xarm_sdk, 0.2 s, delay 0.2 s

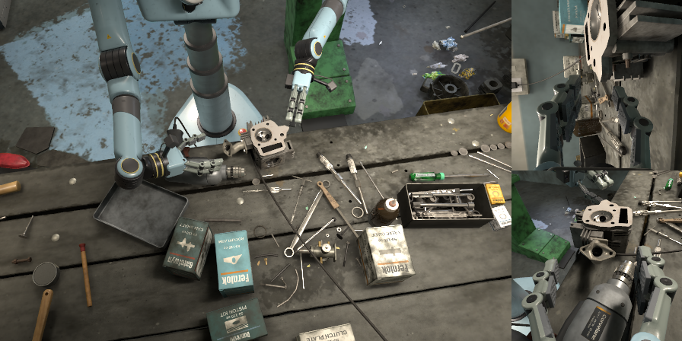R 548 60 123, -42 84 -34, 89 45 0, 85. L 450 298 99, 92 -26 -28, -28 4 -96, 38. Camera 1063 175 1019, -45 0 -90, 5 100 -2
right.set_servo_cartesian([547.9, 60.1, 122.5, 179.4, -70.0, 117.5])
right.set_gripper_position(693)
left.set_servo_cartesian([449.9, 297.6, 98.6, -106.6, -2.1, -105.3])
left.set_gripper_position(314)

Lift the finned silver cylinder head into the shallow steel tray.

right.set_servo_cartesian([548.1, 60.0, 122.4, 179.4, -70.0, 117.5])
left.set_servo_cartesian([438.1, 286.4, 97.6, -106.5, 0.1, -108.7])
